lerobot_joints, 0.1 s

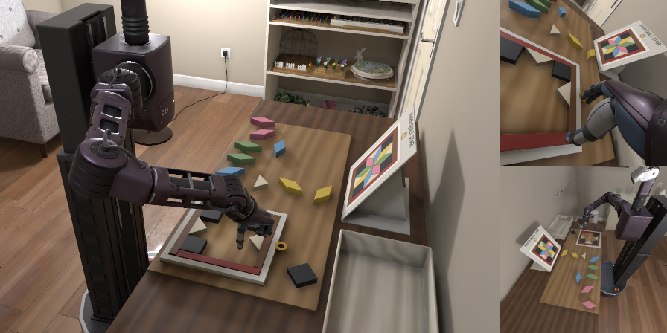R joints 90 77 -113 110 100 -38 -33, 418 -263 99, -3 -4 -100, 55 83 -5, 63, tips 13 1 104, 20 77 105, 5 77 105, -8 34 55, -18 33 50. Torso joints 642. Base. Camera 554 -1068 824, -15 83 -54, 98 20 3
{"j1.pos": 90.2, "j2.pos": 76.8, "j3.pos": -113.3, "j4.pos": 110.5, "j5.pos": 100.5, "j6.pos": -37.8, "j7.pos": -32.8, "grip.pos": 79, "thumb_x.pos": 12.8, "thumb_y.pos": 1.2, "thumb_z.pos": 104.4, "index_x.pos": 19.9, "index_y.pos": 77.2, "index_z.pos": 105.4, "middle_x.pos": 5.1, "middle_y.pos": 77.1, "middle_z.pos": 105.5, "ring_x.pos": -7.9, "ring_y.pos": 33.7, "ring_z.pos": 55.1, "little_x.pos": -18.1, "little_y.pos": 33.0, "little_z.pos": 49.5, "t1.pos": 642.3, "forward.pos": 0.0, "left.pos": 0.0, "turn_left.pos": 0.0}

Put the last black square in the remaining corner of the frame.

{"j1.pos": 89.0, "j2.pos": 71.4, "j3.pos": -111.8, "j4.pos": 102.6, "j5.pos": 99.2, "j6.pos": -34.2, "j7.pos": -24.7, "grip.pos": 79, "thumb_x.pos": 13.0, "thumb_y.pos": 1.1, "thumb_z.pos": 104.4, "index_x.pos": 19.9, "index_y.pos": 77.3, "index_z.pos": 105.4, "middle_x.pos": 5.1, "middle_y.pos": 77.3, "middle_z.pos": 105.5, "ring_x.pos": -7.9, "ring_y.pos": 33.9, "ring_z.pos": 54.6, "little_x.pos": -18.0, "little_y.pos": 33.0, "little_z.pos": 49.4, "t1.pos": 642.3, "forward.pos": 0.0, "left.pos": -0.1, "turn_left.pos": 0.0}
